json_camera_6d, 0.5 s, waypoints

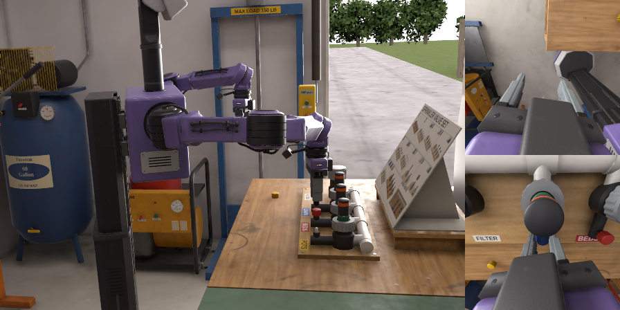R 256 122 1568, 4 97 23, 2 23 -97, 28. L 42 -99 1989, 4 97 23, -32 23 -92, 69. Base. Camera 553, -4 -97 -23
{"right": {"position": [0.256, 0.122, 1.568], "rotation": [0.999, -0.042, 0.013, 0.023, 0.234, -0.972], "gripper": 0.028}, "left": {"position": [0.042, -0.099, 1.989], "rotation": [0.948, 0.034, -0.317, -0.316, 0.229, -0.921], "gripper": 0.069}, "base": [0.000, 0.000, 0.000]}

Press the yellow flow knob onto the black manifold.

{"right": {"position": [0.249, 0.080, 1.566], "rotation": [0.999, -0.044, 0.021, 0.031, 0.233, -0.972], "gripper": 0.048}, "left": {"position": [0.042, -0.098, 1.990], "rotation": [0.948, 0.034, -0.317, -0.316, 0.229, -0.921], "gripper": 0.069}, "base": [0.000, 0.000, 0.000]}
